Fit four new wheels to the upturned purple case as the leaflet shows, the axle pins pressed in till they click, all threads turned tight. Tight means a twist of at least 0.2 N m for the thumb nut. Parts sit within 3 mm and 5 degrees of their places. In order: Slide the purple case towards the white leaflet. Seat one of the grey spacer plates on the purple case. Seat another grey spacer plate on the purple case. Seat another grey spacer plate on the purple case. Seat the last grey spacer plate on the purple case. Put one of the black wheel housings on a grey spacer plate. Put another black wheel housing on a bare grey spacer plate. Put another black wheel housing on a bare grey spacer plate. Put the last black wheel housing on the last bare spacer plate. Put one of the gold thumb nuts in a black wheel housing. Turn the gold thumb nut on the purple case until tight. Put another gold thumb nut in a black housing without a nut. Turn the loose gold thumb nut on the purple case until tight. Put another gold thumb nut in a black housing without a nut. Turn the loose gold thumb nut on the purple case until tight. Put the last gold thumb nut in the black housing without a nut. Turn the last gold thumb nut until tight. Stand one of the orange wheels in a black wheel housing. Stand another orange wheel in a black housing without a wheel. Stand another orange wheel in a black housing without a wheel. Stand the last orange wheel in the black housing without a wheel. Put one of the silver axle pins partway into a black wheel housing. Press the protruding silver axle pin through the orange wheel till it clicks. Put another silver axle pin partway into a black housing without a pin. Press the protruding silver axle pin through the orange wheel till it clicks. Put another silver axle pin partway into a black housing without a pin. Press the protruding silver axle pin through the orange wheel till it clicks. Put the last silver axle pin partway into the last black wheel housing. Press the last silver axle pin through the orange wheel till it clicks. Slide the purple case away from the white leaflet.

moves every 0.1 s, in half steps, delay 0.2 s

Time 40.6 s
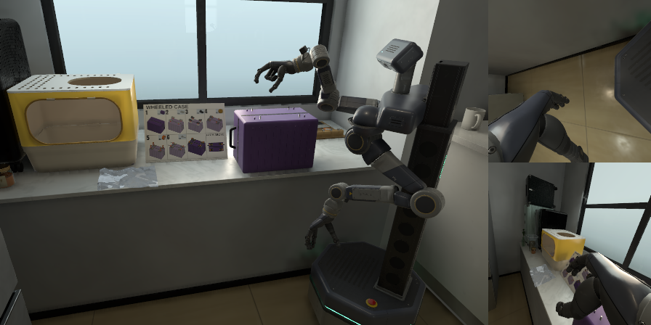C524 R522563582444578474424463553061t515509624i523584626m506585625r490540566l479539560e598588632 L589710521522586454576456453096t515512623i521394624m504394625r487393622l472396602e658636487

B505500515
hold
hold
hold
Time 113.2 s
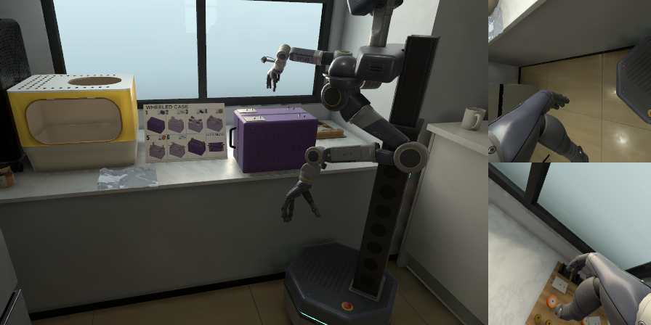C524 R548597742500600500474500597068t515505624i524588626m506588625r490540566l478539559e630551690 L561669512524586455578456457096t515512623i521394624m504394625r487393622l472396602e631594481

R549498598e491508499
R544498591500498500500
R539498579
R527498556
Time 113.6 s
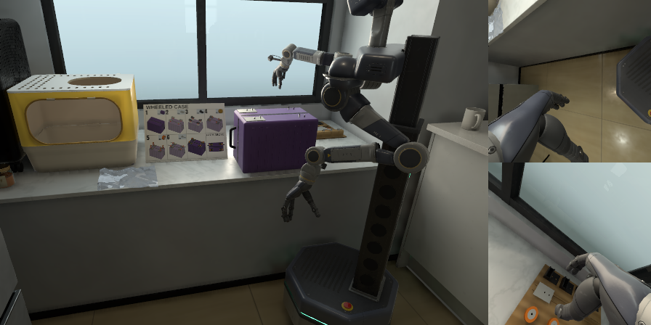C524 R559597764500600499473501596068t515505624i524588626m506588625r490540566l478539559e628553690 L561669512524586455578456457096t515512623i521394624m504394625r487393622l472396602e631594481

R516498532503500499500
R506496510
hold
hold
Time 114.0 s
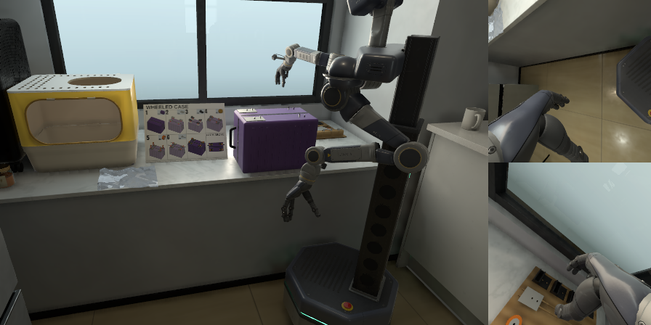C524 R563598773500600499473501596068t515505624i524588626m506588625r490540566l478539559e623554690 L561669512524586455578456457096t515512623i521394624m504394625r487393622l472396602e631594481

R499498497
hold
hold
R501502498 L501506498
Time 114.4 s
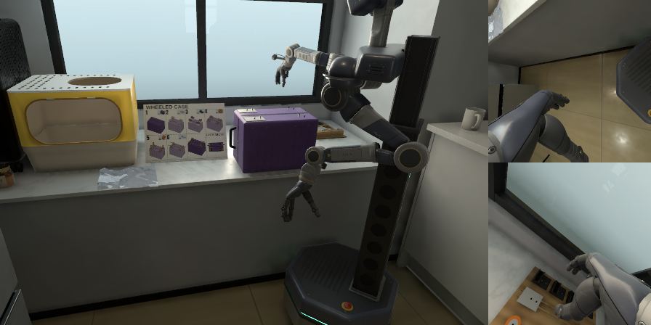C524 R563598773501600500473500596068t515505624i524588626m506588625r490540566l478539559e623554690 L561669512524586455578456457096t515512623i521394624m504394625r487393622l472396602e631594481

R501512498e498512499 L501514498e500516500
R500524496e498524499 L501524498e500530500
R500532496e498536499 L501534498e500538500
R501538498e498542499 L499542497e497542501
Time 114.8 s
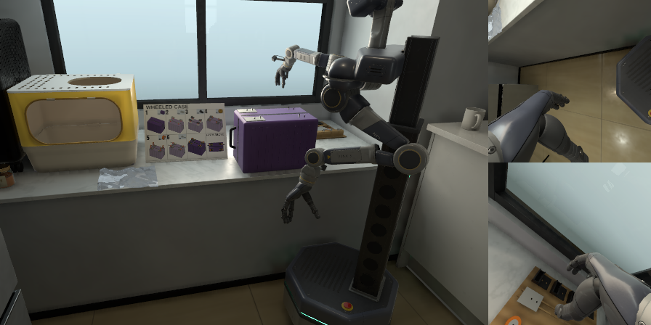C524 R563601773501600500473500596068t515505624i524588626m506588625r490540566l478539559e623556689 L561672512524586455578456457096t515512623i521394624m504394625r487393622l472396602e631598481

R501548498e500546500 L501552498e497546501
R501550498e500548500 L501552498e499548502
R502548497e500548500 L500548500e499548502
R502542497e500546500 L501544498e499546502
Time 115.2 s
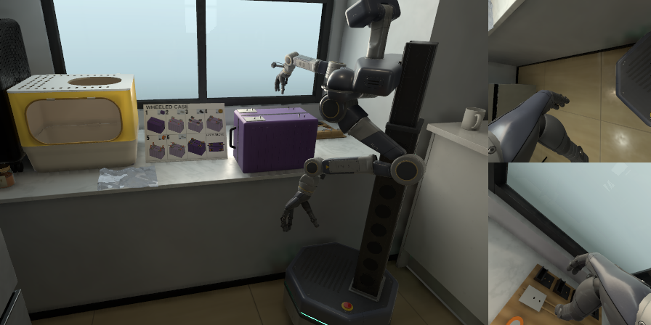C524 R563611773500600500473500596068t515505624i524588626m506588625r490540566l478539559e623566690 L561683512524586455578456457096t515512623i521394624m504394625r487393622l472396602e631607481

R502542497e498546499 L501546498e500546500
R499542497e498544499 L499546497e498546499
R499542497e498544499 L499544497e498544499
R499540497e498544499 L501542498e499544502
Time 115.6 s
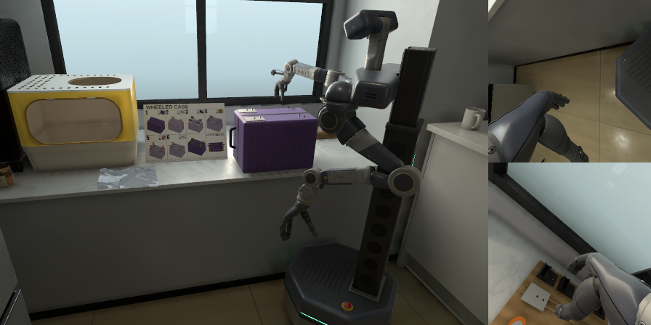C524 R563623773500600500473500596068t515505624i524588626m506588625r490540566l478539559e623576690 L561694512524586455578456457096t515512623i521394624m504394625r487393622l472396602e631617481

R502542497e498544499 L501544498e499544502
R502538497e498542499 L500540500e500542500
R501536498e498540499 L500540500e500542500
R501538498e498540499 L501540498e500542500
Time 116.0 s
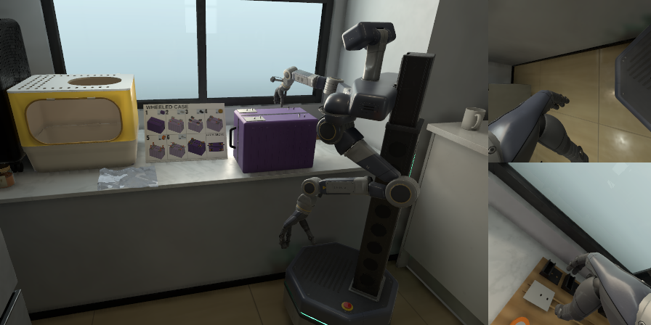C524 R563631773501600500473500596068t515505624i524588626m506588625r490540566l478539559e623586690 L561702512524586455578456457096t515512623i521394624m504394625r487393622l472396602e631626482

R501538498e498542499 L501540498e500542500
R501538498e498542499 L501542498e500542500
R499540497e498542499 L501542498e498542499
R499540497e498542499 L501542498e498544499
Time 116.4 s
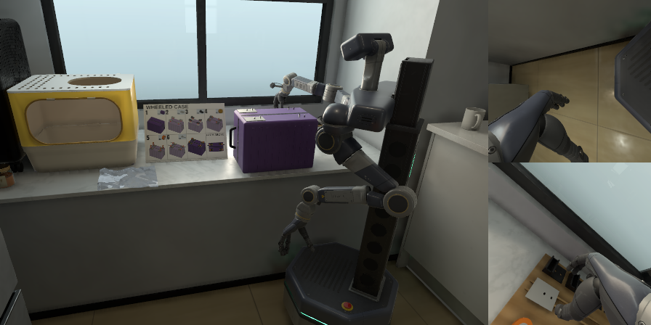C524 R563641773500600500473500596068t515505624i524588626m506588625r490540566l478539559e623595690 L561713512524586455578456457096t515512623i521394624m504394625r487393622l472396602e631636482

R502540497e498542499 L501542498e500544500
R502536497e498542499 L501540498e500544500
R501530498e498540499 L500534500e500542500
R501522498e496530500 L498524499e500534500
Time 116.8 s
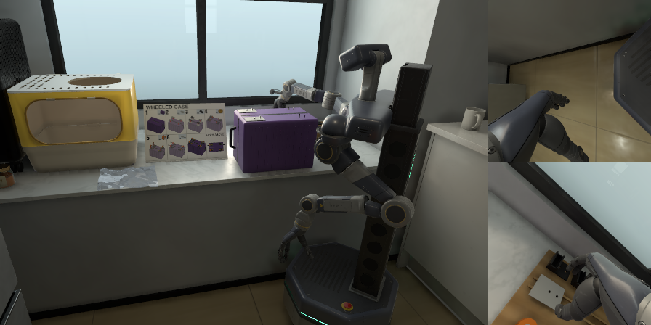C524 R563650773501600500473500596068t515505624i524588626m506588625r490540566l478539559e623604690 L561722512524586455578456457096t515512623i521394624m504394625r487393622l472396602e631645481

R501512498e498518499 L499514497e500520500
Le500506500
hold
hold
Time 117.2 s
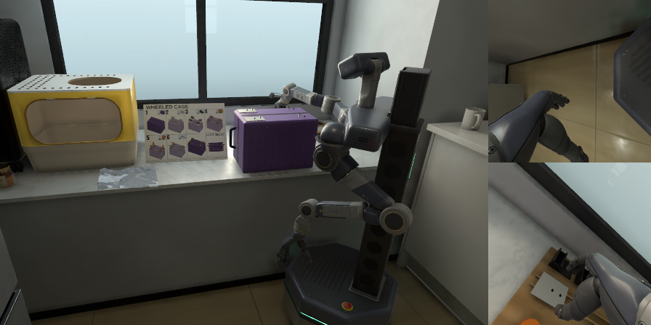C524 R563652773500600500473500596068t515505624i524588626m506588625r490540566l478539559e623608689 L561724512524586455578456457096t515512623i521394624m504394625r487393622l472396602e631650481

hold
hold
R499510497
R499522497
R498534499
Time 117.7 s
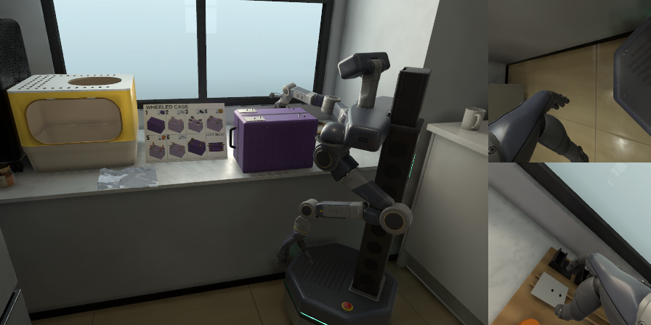C524 R563653773500600500473500596068t515505624i524588626m506588625r490540566l478539559e623609690 L561724512524586455578456457096t515512623i521394624m504394625r487393622l472396602e631649481

R498540499
R497544498
R499542497502502501500
R499536497
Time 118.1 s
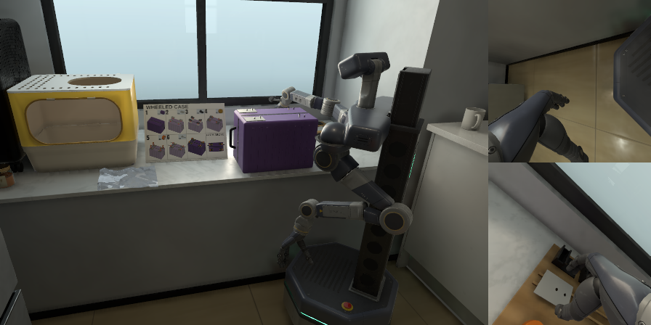C524 R562661773500600500473500596068t515505624i524588626m506588625r490540566l478539559e623613690 L561724512524586455578456457096t515512623i521394624m504394625r487393622l472396602e631649481

R501530498
R501524498
R501516498
hold
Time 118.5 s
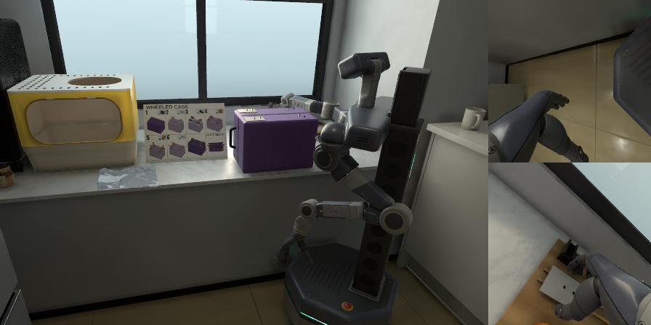C524 R562669773500600500474500597068t515505624i524588626m506588625r490540566l478539559e623617690 L561724512524586455578456457096t515512623i521394624m504394625r487393622l472396602e631649481

R499500497
hold
R501498498
hold
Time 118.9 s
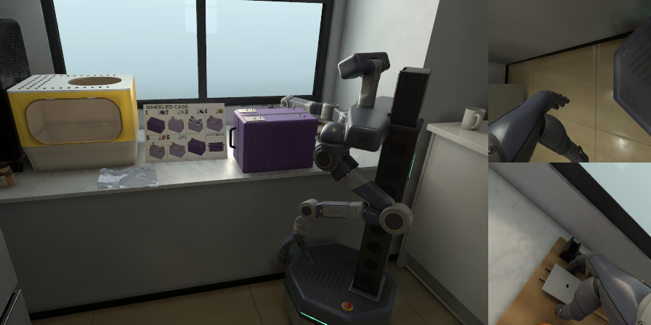C524 R562671773500600500474500597068t515505624i524588626m506588625r490540566l478539559e623618689 L561724512524586455578456457096t515512623i521394624m504394625r487393622l472396602e631649481

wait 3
R499498497
hold
R499496497
hold
hold
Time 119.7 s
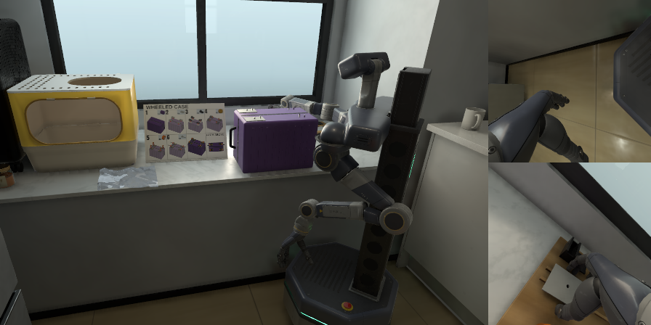C524 R562670773500600500474500597068t515505624i524588626m506588625r490540566l478539559e623618689 L561724512524586455578456457096t515512623i521394624m504394625r487393622l472396602e631649481

hold
Rt500506500i499496499m500495500
R503498499
Rt500505500i500495500m500495500
Rt500505500i500494500m500495500
R501496498t500499500m500495500
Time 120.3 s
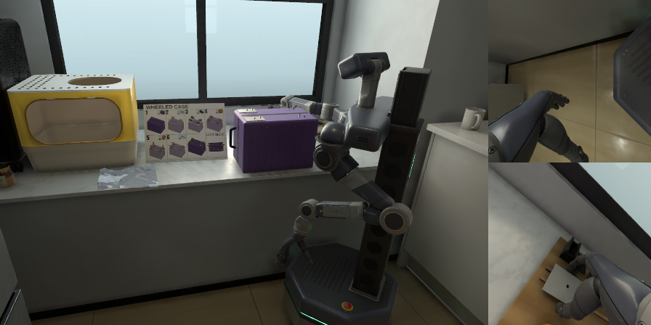C524 R562670773500600500474500597059t515510624i523584625m506584625r490540566l478539559e623618689 L561724512524586455578456457096t515512623i521394624m504394625r487393622l472396602e631649481

Rt500503500i500499500m500499500
Rt501510500i500498500m500499500r500500498l501500499
Rt501517499i500496500m500497499r500500497l501501497
Ri499494500m500494499
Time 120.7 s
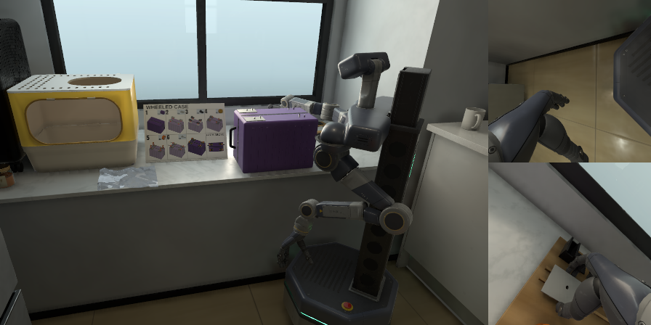C524 R562670773500600500474500597058t515509624i524582625m506582625r490540566l478539559e623618689 L561724512524586455578456457096t515512623i521394624m504394625r487393622l472396602e631649481

Rt500515498i499491499m500492498r500500497l501500497
Rr500500497l500500498
R501496498m499492499l500500498
R501490498t501515498r500500497l500500498
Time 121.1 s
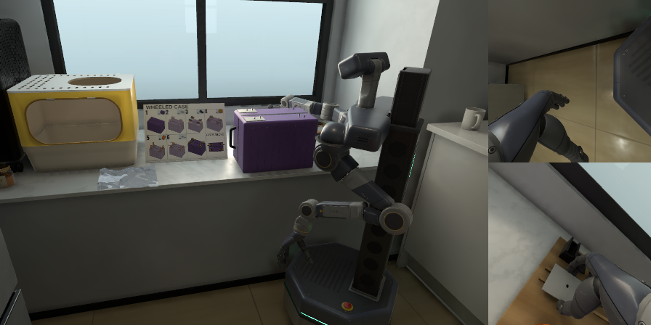C524 R562670773500600500474500597055t515512624i524582625m507582625r490540562l479539556e623618689 L561724512524586455578456457096t515512623i521394624m504394625r487393622l472396602e631649481

R501484498
R501474498m500493499r500501497l500501498
R501464498
R499464497
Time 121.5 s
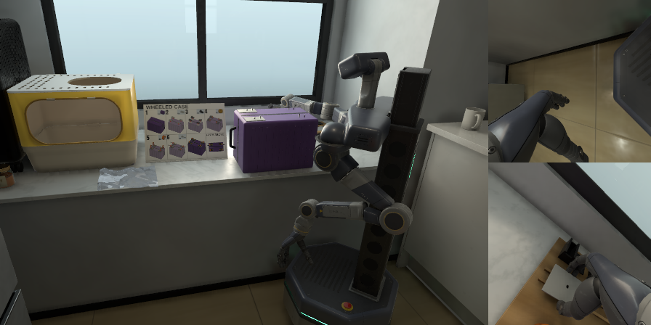C524 R562668773500600500474500597055t515512624i523582625m506582625r490540559l479540554e623616690 L561724512524586455578456457096t515512623i521394624m504394625r487393622l472396602e631649481

R500470496r499501499l500501499
R499482497
R501492498
Rr500501499l500501499
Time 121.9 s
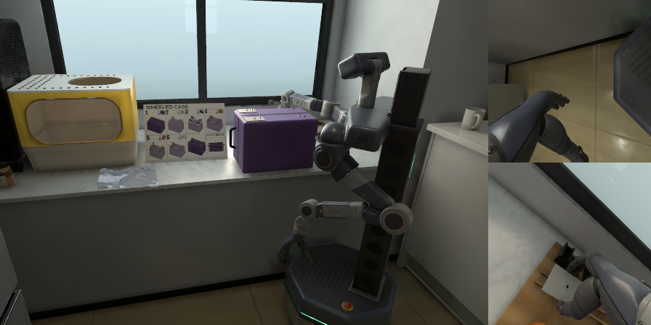C524 R562661773500600501474499597055t515512624i523582625m506582625r490541557l478541552e623614690 L561724512524586455578456457096t515512623i521394624m504394625r487393622l472396602e631649481

hold
Re499494502
R501492498 L500494500
R501480498e500480500 L500484500e498484499
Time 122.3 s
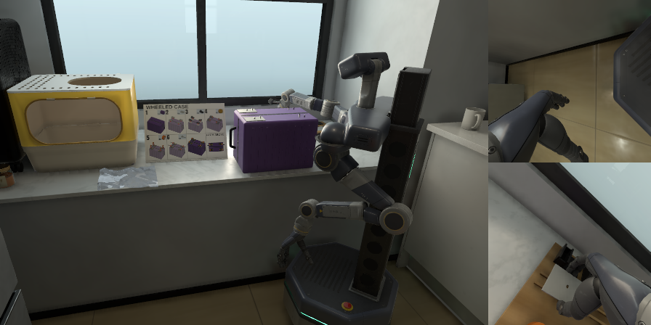C524 R562661773500600500474500597055t515512624i523582625m506582625r490542556l478542551e623613690 L561724512524586455578456457096t515512623i521394624m504394625r487393622l472396602e631649481

R501468498e500466500 L501470498e498468499
R501456498e498458499 L501460498e500460500
R501448498e498456499 L501452498e500458500
R499444497e498454499 L501448498e500456500
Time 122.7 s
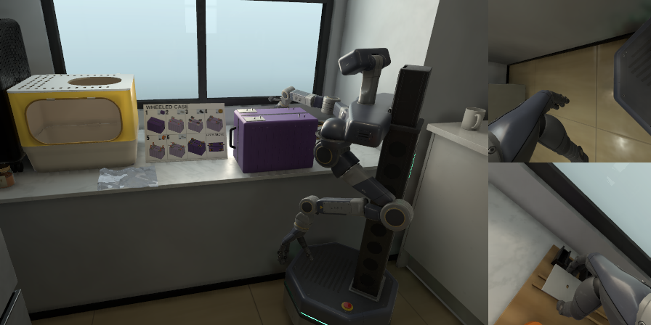C524 R562655773500600500474500597055t515512624i523582625m506582625r490542556l478542551e623607690 L561718512524586455578456457096t515512623i521394624m504394625r487393622l472396602e631644481

R499450497e498456499 L501454498e500458500
R500458496e498460499 L501460498e500462500
R501462498e500464500 L501464498e500464500
R501462498e498464499 L501464498e497464501
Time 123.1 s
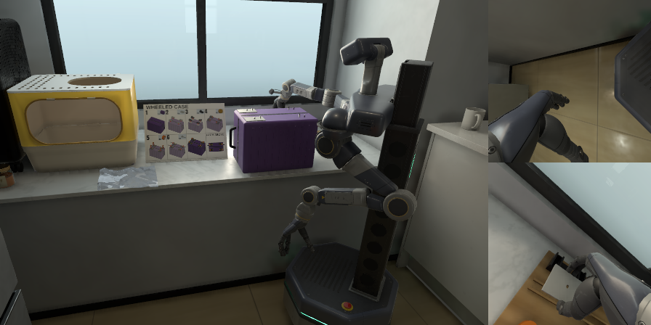C524 R562644773500600500474500597055t515512624i523582625m506582625r490542556l478542551e623597690 L561707512524586455578456457096t515512623i521394624m504394625r487393622l472396602e631634481

R501460498e498462499 L501462498e497464501
R502460497e498464499 L500464500e497464501
R501458498e500462500 L500462500e499462502
R501456498e498458499 L501458498e499460502
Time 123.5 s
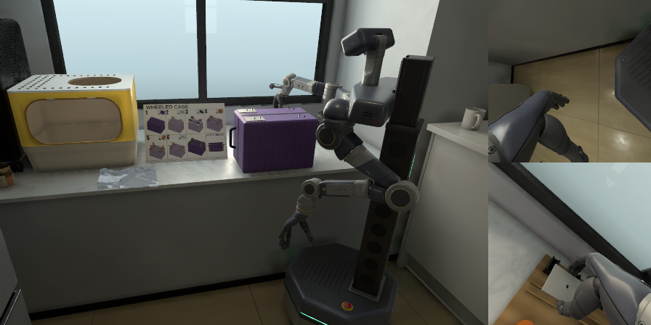C524 R562637773500600500474500597055t515512624i523582625m506582625r490542556l478542551e623589690 L561699512524586455578456457096t515512623i521394624m504394625r487393622l472396602e631626481

R501458498e498460499 L499460497e500462500
R500460496e500462500 L499462497e498462499
R500460496e500462500 L501462498e498462499
R501458498e498462499 L501462498e500462500
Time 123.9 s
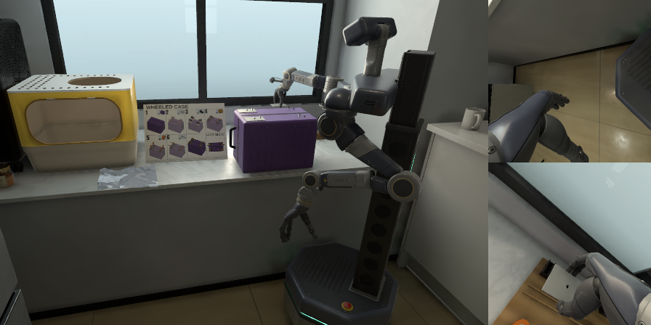C524 R562628773500600500474500597055t515512624i523582625m506582625r490542556l478542551e623580690 L561691512524586455578456457096t515512623i521394624m504394625r487393622l472396602e631617481

R501462498e498464499 L501466498e499464502
R499472497e498466499 L501474498e498466503
R501486498 L501488498e497480501
R501494498 Le497496501
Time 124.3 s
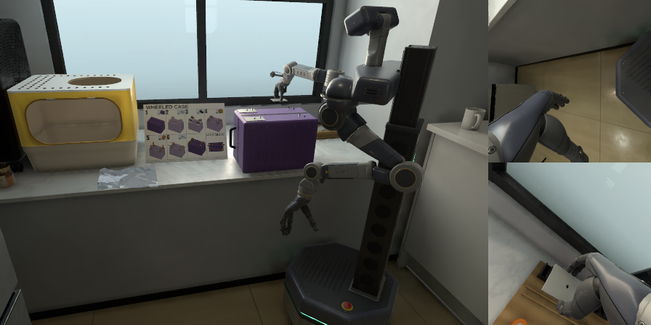C524 R562621773500600500474500597055t515512624i523582625m506582625r490542556l478542551e623572690 L561683512524586455578456457096t515512623i521394624m504394625r487393622l472396602e631609481

hold
hold
hold
R500494496500498500500
R502482489500494500500
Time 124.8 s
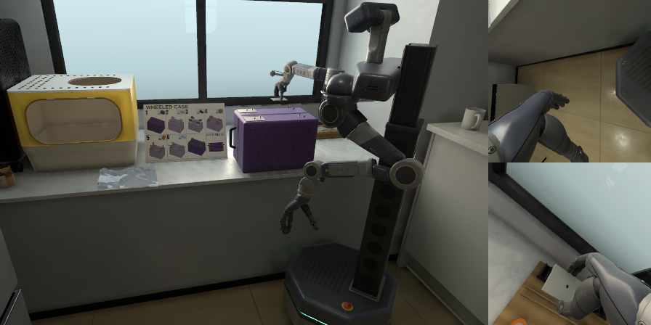C524 R562620773500600500474500597055t515512624i523582625m506582625r490542556l478542551e623571690 L561683512524586455578456457096t515512623i521394624m504394625r487393622l472396602e631608481

R503468479500488500500
R507452460500476500500
R511444439500462500500
R512448421500450500500
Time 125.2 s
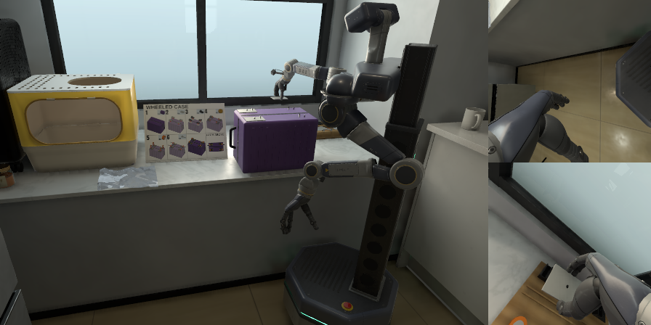C524 R562616770500600500467500594055t515512624i523582625m506582625r490542556l478542551e630569691 L561683512524586455578456457096t515512623i521394624m504394625r487393622l472396602e631608481

R512458412499442502500e585498497
R512466409499438502500
R511472407500438500500
R511478407498438499500t502515499r500501500
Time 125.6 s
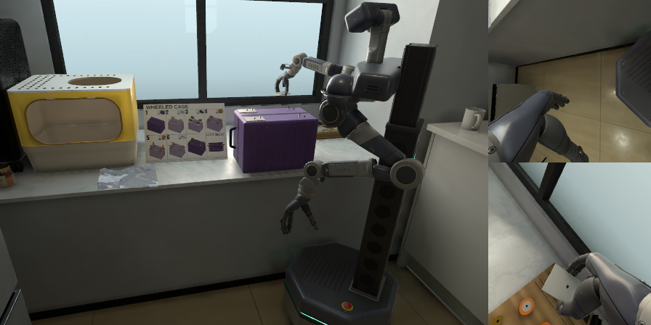C524 R565606754500600501434499575055t515512624i523582625m506582625r490542556l478542551e649569690 L561683512524586455578456457096t515512623i521394624m504394625r487393622l472396602e631608481

R510480408497440501500
R510482408497440501500e533514492
R512484409499440502500e525514494
R512486409499440502500e516514496
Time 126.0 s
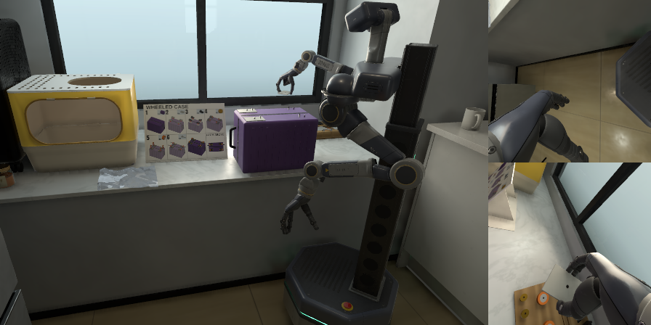C524 R567602734499600501408499539055t516511624i523581625m506582625r490543556l478542551e658573689 L561683512524586455578456457096t515512623i521394624m504394625r487393622l472396602e631608481

R513488408498438499500
R511488407498438499500
R511490407497438501500
R512492405497438501500e492510502
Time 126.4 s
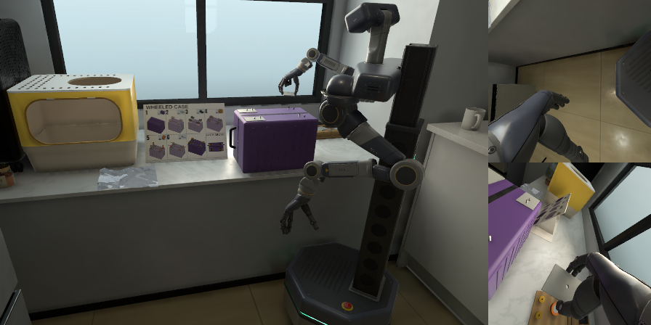C524 R570599715499600501400499494055t516511624i523581625m506582625r490543556l478542551e661576688 L561683512524586455578456457096t515512623i521394624m504394625r487393622l472396602e631609481

R512492405498438499500e489504503
R511492407498438499500e484504504
R508492407497438501500
R510494408497440501500
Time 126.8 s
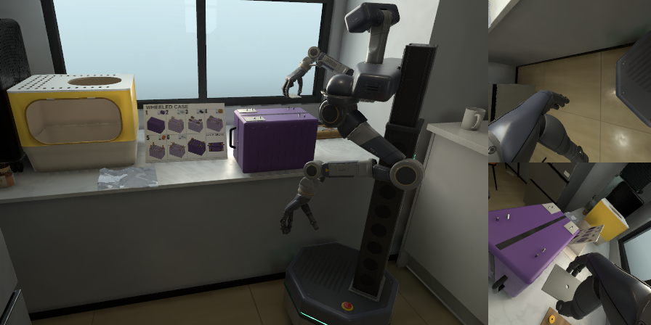C524 R572597695499600500413499451055t516511624i523581625m506582625r490543556l478542551e659578688 L561683512524586455578456457096t515512623i521394624m504394625r487393622l472396602e631608481

R512496409498440499500
R512496409498440499500e468502507
R510496408498440499500t500516498e465494507
R510498408500440500500e465480507
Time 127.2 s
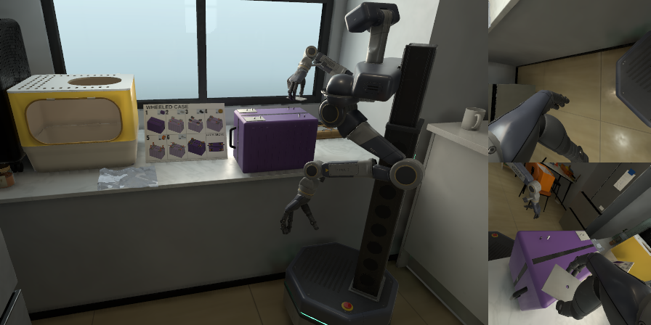C524 R575596675499600499444499417055t516511624i523581625m506582625r490543556l478542551e653580689 L561683512524586455578456457096t515512623i521394624m504394625r487393622l472396602e631608481

R510498408500440500500e461478507
R512498409498440499500e452484507
R512502412498442499500e455476506
R511508423498450499500e459478503
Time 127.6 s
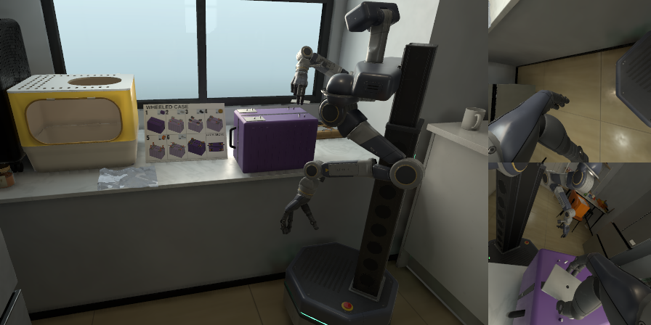C524 R577596656499600499486499401055t515512624i523581625m506582625r490543556l478542551e644576691 L561683512524586455578456457096t515512623i521394624m504394625r487393622l472396602e631608481

R509514438498460499500e458496501
R505522461498474499500e474514501
R504526481500488500500e487516499 L500500500
R501520494e500512500
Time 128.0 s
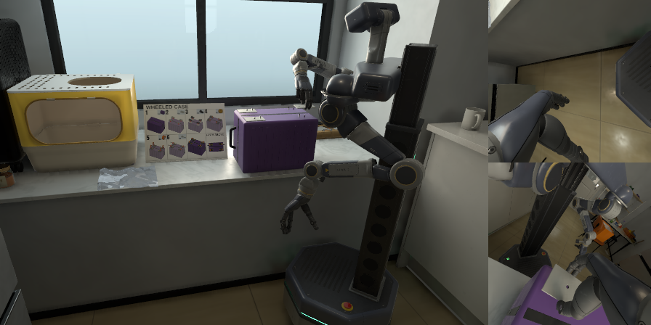C524 R579599641501600498521498402055t515512624i523581625m506582625r490543556l478542551e635574691 L561683512524586455578456457096t515512623i521394624m504394625r487393622l472396602e631608481

R501510498499500502500
R501504498
hold
hold
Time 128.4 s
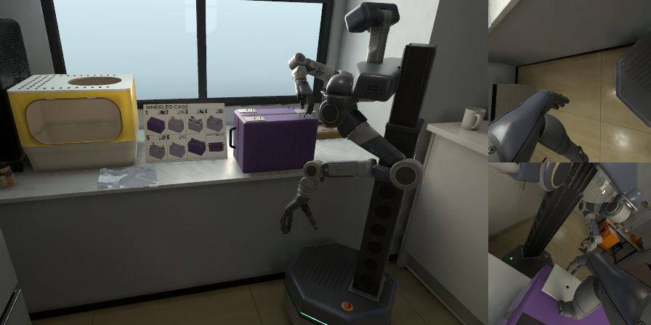C524 R579603640500600498524498403055t515512624i523581625m506582625r490543556l478542551e636576691 L561683512524586455578456457096t515512623i521394624m504394625r487393622l472396602e631608481

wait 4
R503500499
hold
hold
hold
R503500499
R503502499502500501500
R504504500
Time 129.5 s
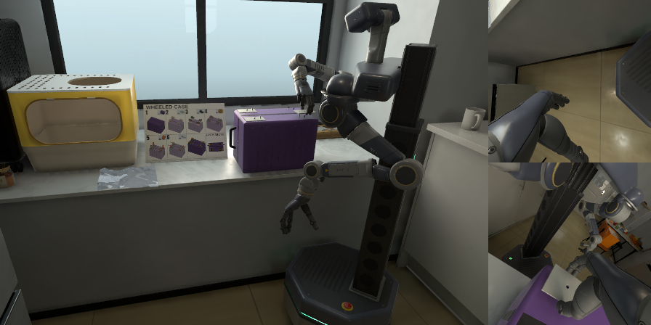C524 R579603640500600498523498403055t515512624i523581625m506582625r490543556l478542551e636576691 L561683512524586455578456457096t515512623i521394624m504394625r487393622l472396602e631608481

R504504500502500501500
R503502499502500501500
hold
hold
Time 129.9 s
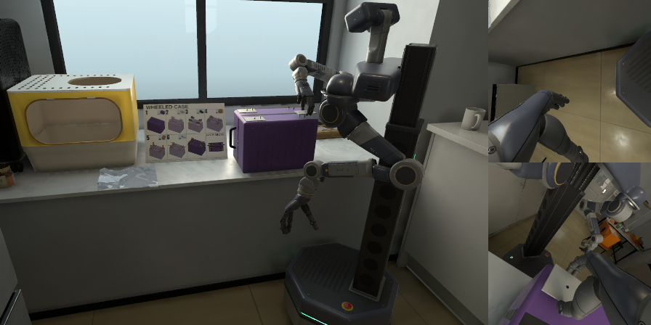C524 R579604640499600499523499403055t515512624i523581625m506582625r490543556l478542551e637577691 L561683512524586455578456457096t515512623i521394624m504394625r487393622l472396602e631608481

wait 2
R501500498
R501502498502500501500
R501504498
hold
R501502498
R501502498
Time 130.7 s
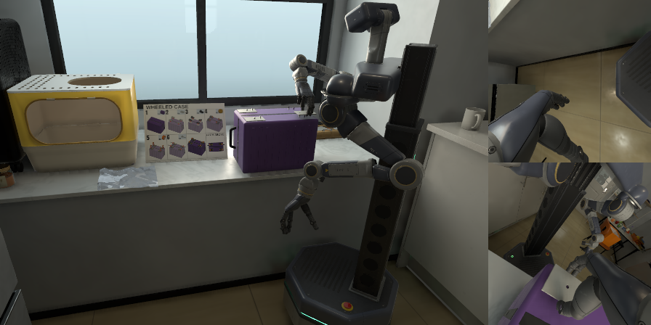C524 R579605640499600500523500403055t515512624i523581625m506582625r490543556l478542551e637577691 L561683512524586455578456457096t515512623i521394624m504394625r487393622l472396602e631608481

R501502498
R501502498
R501502498
R501502498
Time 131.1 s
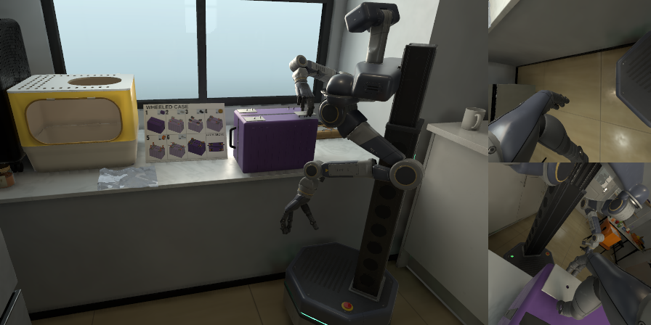C524 R579605640499600500523500403055t515512624i523581625m506582625r490543556l478542551e637577691 L561683512524586455578456457096t515512623i521394624m504394625r487393622l472396602e631608481

hold
hold
hold
R503504499
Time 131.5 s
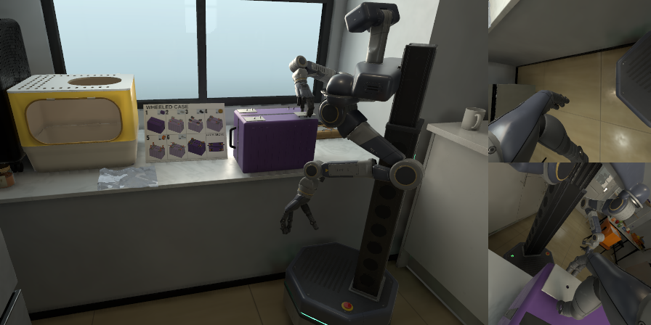C524 R579606640499600500523500403055t515512624i523581625m506582625r490543556l478542551e637578691 L561683512524586455578456457096t515512623i521394624m504394625r487393622l472396602e631608481

R503510499
R501510498
R501506498
hold
hold
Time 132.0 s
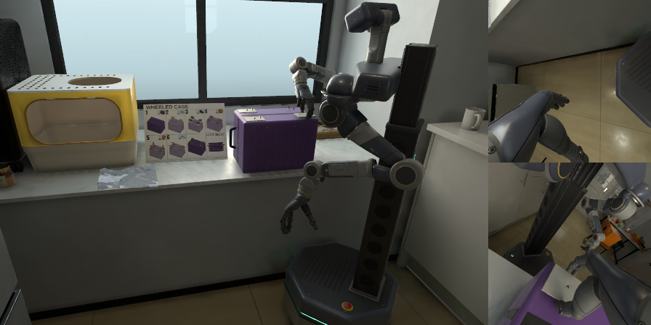C524 R579608640499600500523500403055t515512624i523581625m506582625r490543556l478542551e637579691 L561683512524586455578456457096t515512623i521394624m504394625r487393622l472396602e631608481

hold
Rt500508499i500496500m500496499
R501500498501500498500t500499500i500499500m500499500
Rt500499500i500502500m500502500
R501498498t500498500i500503500m500503500
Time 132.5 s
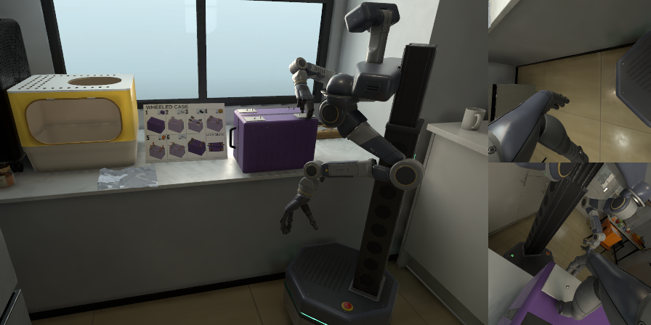C524 R579608640499600500523500403057t515510624i524582625m506582625r490543556l478542551e637579691 L561683512524586455578456457096t515512623i521394624m504394625r487393622l472396602e631608481

R501494498t500497500i500504500m500504500
R501488498499500502500t500495500i500505500m500505500r500499502l500499501
R503478499t500496500r500500504l501498505e502484501
R504468500t500498500m500502500r500499504l500499503e503474502
